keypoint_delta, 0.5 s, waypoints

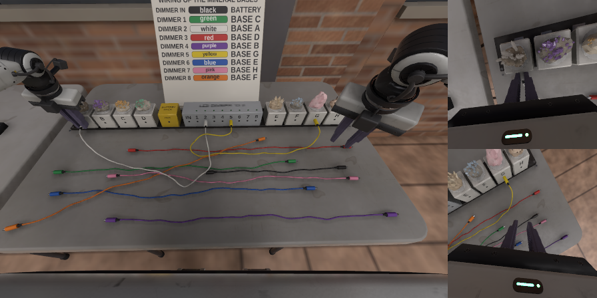R 322 361 309, 18 95 24, 80 0 -60, 26. L -528 457 466, -17 97 18, 99 17 2, 11. Base. Head 0 53. Camera 509, 0 79 61, 100 0 0

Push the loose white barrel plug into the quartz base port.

R500501502499500499499500499 L501501496487497509508500509 B500500499 E501500
